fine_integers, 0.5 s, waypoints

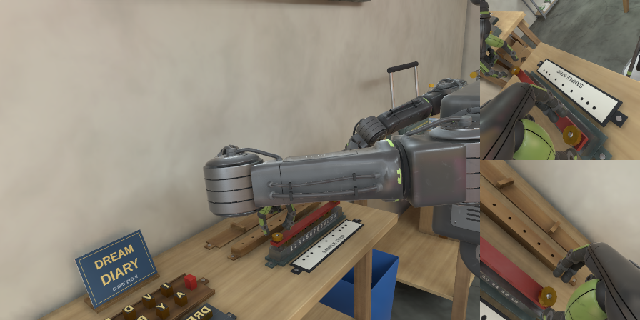R 472 -189 96, 2 0 -100, 99 13 2, 43, tips 15 18 124, 24 76 125, 7 76 125, -10 40 66, -22 39 60. L 470 103 95, 0 0 -100, 35 94 0, 44, tips 15 -18 124, 23 -76 125, 6 -77 125, -10 -40 66, -21 -39 60. Base. Camera -66 756 538, 67 -68 -29, -73 -68 -8
47192,-18871,9558,20675,23459,179,4304,1456,1804,12393,2367,7594,12523,668,7623,12458,-968,4043,6589,-2156,3919,5974,46982,10309,9465,5529,30902,-10,4375,1479,-1755,12407,2326,-7610,12510,614,-7650,12523,-969,-4019,6598,-2142,-3910,5971,0,0,0

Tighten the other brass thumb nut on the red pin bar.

43685,-22133,16905,20689,23472,75,4368,1468,1766,12394,2364,7593,12520,665,7641,12454,-1033,4009,6543,-2140,3921,5986,43334,13424,16768,5533,30911,-6,4430,1452,-1714,12407,2320,-7628,12507,610,-7667,12519,-971,-3974,6569,-2126,-3897,5943,3,-1,1
